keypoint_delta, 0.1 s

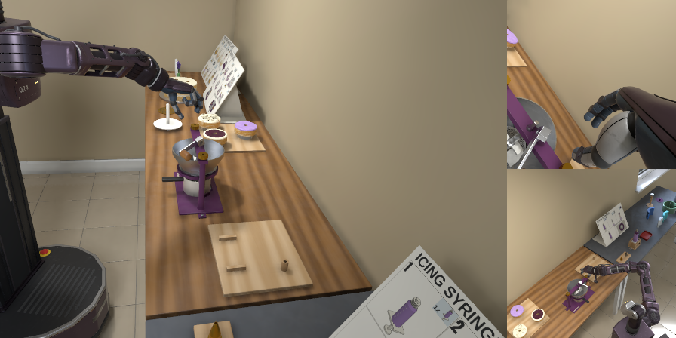R -146 399 1029, 33 94 2, 83 -30 46, 35, tips 12 16 105, 20 64 106, 5 63 105, -9 34 55, -18 33 50. Base. Camera 707, 5 48 88, 99 -10 0

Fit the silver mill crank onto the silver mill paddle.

R494528473505501532506489540t500500500i500500500m500500500r500500500l500500500 B500500500
